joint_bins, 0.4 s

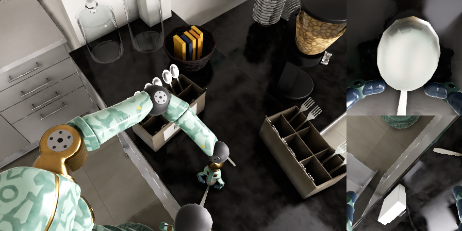R joints 102 16 -84 95 101 -98 -9, 357 26 267, 0 0 -100, 0 100 0, 83, tips 0 -49 96, 0 49 97. L joints 82 52 -118 78 -66 53 0, 390 249 -2, -8 -30 -95, 97 -24 0, 30, tips 0 21 84, 0 -20 84. Torso joints 557. Camera 364 -78 956, -12 52 -84, 99 16 -5

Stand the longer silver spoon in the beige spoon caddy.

128 128 128 128 128 128 128 255 128 128 128 128 128 128 127 127 128 127 129 128 127 40 128 123 125 128 137 122 128
